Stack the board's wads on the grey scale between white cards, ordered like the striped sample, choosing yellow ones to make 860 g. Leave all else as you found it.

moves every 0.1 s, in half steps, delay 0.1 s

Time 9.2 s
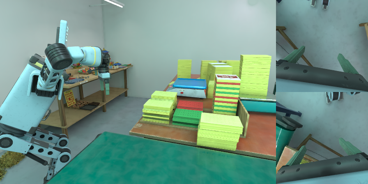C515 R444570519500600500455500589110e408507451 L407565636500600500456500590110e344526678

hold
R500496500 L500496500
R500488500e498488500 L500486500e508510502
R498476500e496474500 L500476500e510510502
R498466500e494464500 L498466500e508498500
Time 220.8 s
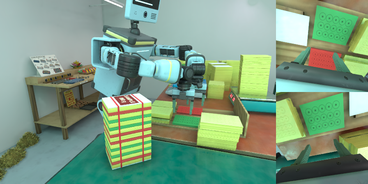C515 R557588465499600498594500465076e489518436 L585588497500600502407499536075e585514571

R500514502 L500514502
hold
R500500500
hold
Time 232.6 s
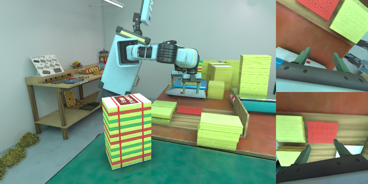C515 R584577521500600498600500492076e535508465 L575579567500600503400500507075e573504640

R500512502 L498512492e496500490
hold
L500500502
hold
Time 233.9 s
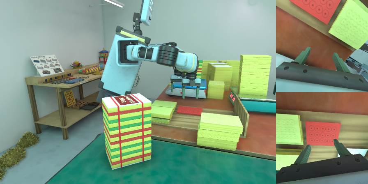C515 R584583520500600497600500493076e535510465 L574584564500600503400500507075e571507636

B470479450
B464474440
B463473438
B465475441
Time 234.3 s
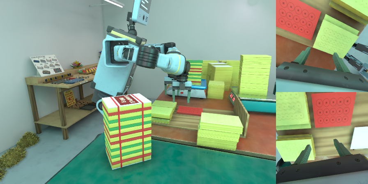C515 R559583498499600497598500479076e504510451 L556584543501600503402500521075e564507615

B471480451
B480486465
B490493483
hold
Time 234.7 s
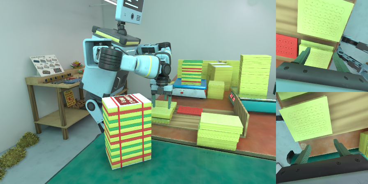C515 R529583478499600497593500464076e467510440 L532584523502600503406500535075e552507593

hold
hold
hold
hold
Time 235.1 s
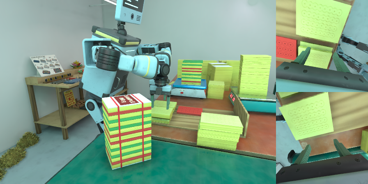C515 R529583478499600497593500464076e466510440 L532584522501600502407500536075e551507592

hold
hold
hold
hold
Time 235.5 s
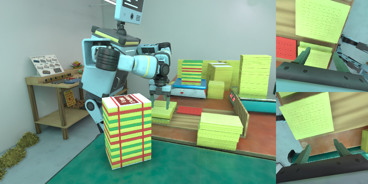C515 R529583477499600497593500464076e466510440 L532584522501600502407500536075e551507592

hold
R504538504500498500500 L494532490500498500500
R508572506502496500500 L490564482
R504572504 L492566486
R502550502 L498548492
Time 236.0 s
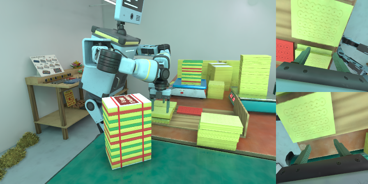C515 R529591478498600498594501465076e468514440 L531591520501600503406500535075e549512589

R504526512 L496526490498500500500
R506508520 L494508484
R506500518 L494500484
R506498518 L494496484
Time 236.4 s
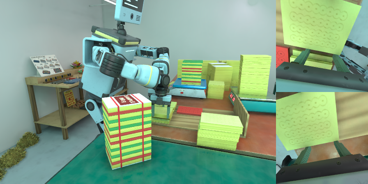C515 R530598480499600498594500465076e471517442 L530598518501600502406500535075e547516587

R508482520 L496482490
R509466528 L500466504
R519462554e534482513 L511460532
R528468581502502498500 L523464562
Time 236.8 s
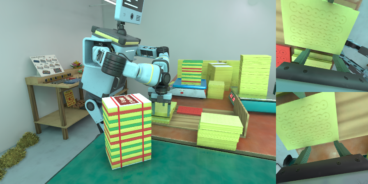C515 R531596481498600497594500466076e472516442 L530596518502600503406500534075e547514587

R534474595 L530474581
R536480601 L532480587
R536486601 L532486589
R536488601e575500558 L534488589e532474587
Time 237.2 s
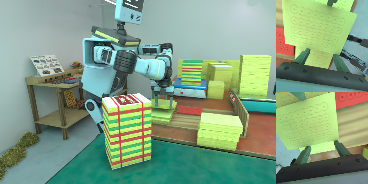C515 R538589500499600496594500465076e486515449 L537589535502600503406501534075e557508603

R536490597e569500559 L532490587500502502500
R532492589e559502557 L528490577
R519496556 L515494546
R508496522502502498500
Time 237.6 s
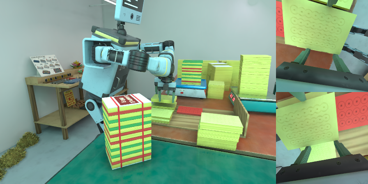C515 R545588519498600497594500465076e501515461 L544587554501600503406500535075e563503621

hold
R500498504
R502498506
hold
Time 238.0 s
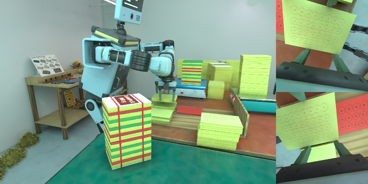C515 R546588521499600497594500465076e502515463 L544587556501600503406500535075e564503623

hold
hold
R500522500 L496522492
R498544498 L496546490
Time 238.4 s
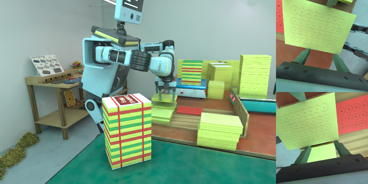C515 R546588521499600497594500465076e502515463 L545587556501600503406500535075e564503623

R498544500 L496544492
R500530500 L498528494498502500500
R496514496 L500514502
R494504490 L502504510
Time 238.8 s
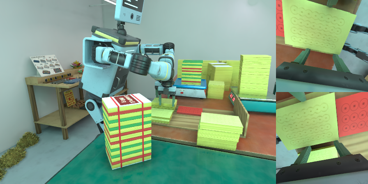C515 R545596520499600497593500464076e502520463 L544595555501600503406500535075e563508621

R494500484 L506500516
R494496482 L506496516
R494478480 L502480502
R490462476 L494462484
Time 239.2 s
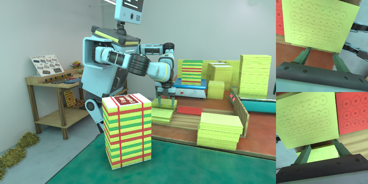C515 R544596517499600497593500464076e499520461 L545596558501600502407500536075e564508624

R483466454 L483464456
R473478431 L475476433
R470488419 L472490421
R470494417e437484455 L470496419e476504423
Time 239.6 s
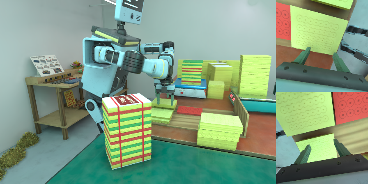C515 R541590510499600497593500464076e491516453 L543589552501600502407500536075e562506617

R470498419e437486461 L470500423
R470500419e435490465 L470500421
R472504423 L472502425
R475504431 L475506433
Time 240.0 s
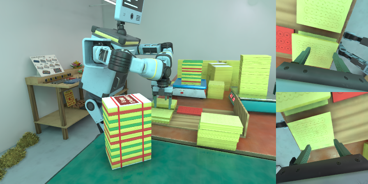C515 R534589490500600498593499464076e477513444 L535588532501600502407500536075e556507600

R485502460 L487504462
R494500488 L496500488
hold
hold
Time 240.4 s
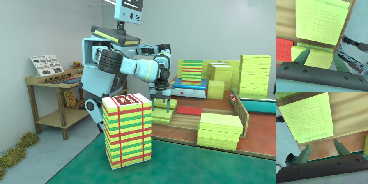C515 R530589480500600498593500464076e469513441 L532589523501600503407500536075e551510592

hold
hold
R502532504500498502500 L498532500500498500500
R504560506 L496562498
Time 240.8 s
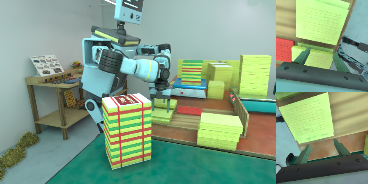C515 R530589480499600497593500464076e469513441 L532589523501600502407500536075e551510592

R502562504502498500500 L498562498500498500500
R504544502 L500542496
R504524510 L494522490
R506506518 L492508482
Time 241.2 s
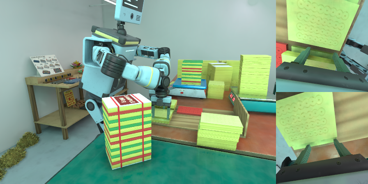C515 R531601481499600498594500465076e472518442 L532601522501600502406500534075e549517590

R506500518 L494500482
R506500516 L494500484
hold
R504496514 L496496488
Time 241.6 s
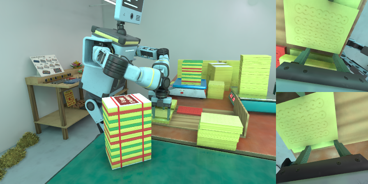C515 R531602483498600497594500466076e474519443 L531602520502600504406500534075e547518587

R502480514502504498500 L500480492496504502500
R504462516502508498500e504480498 L506460498496508502500
R512442524504512498500e510472500 L520440508496512502500
R521428532504514500500 L534428521498514502500
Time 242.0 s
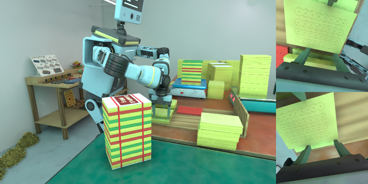C515 R532598484499600497593500463076e475517443 L532598520502600503407500536075e548516588

R529420539502516500500 L541420527498516502500
R531418543502516498500 L545420531498516502500
R533418545502516498500 L545418531498516502500
R533418545502514500500 L545418533498514500500
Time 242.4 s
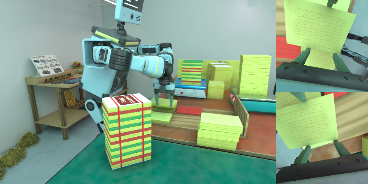C515 R537582491499600497589500453076e480511445 L540582526501600503411500546075e555506597

R535418545502514500500e539460527 L545418533498514500500e517448550
R537418545502514498500e539456529 L547418533498514502500
R539418547502512498500 L547418533498512502500
R537420547502512500500 L545420535498512502500
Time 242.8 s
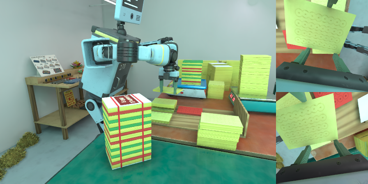C515 R544565500498600497583500445076e488503451 L551564534502600502416500555075e559496608

R537418547502512498500 L545418533498512500500
R539418547502512498500 L545418535498512500500
R539420547502510498500 L545418535498510502500
R541418549502510498500 L547418535500510502500
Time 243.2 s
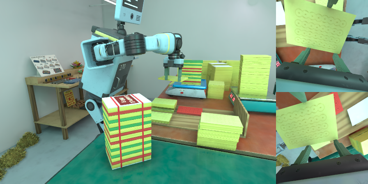C515 R552548508498600497579500438076e497495458 L561548543502600502421500562075e560488618

R541418549502510498500 L545420535500510500500
R539418547502510498500 L545418535498510500500
R537422547502508498500e531456559 L541422533498508502500e493466526
R535432543502508500500e525460557 L537430529498506500500
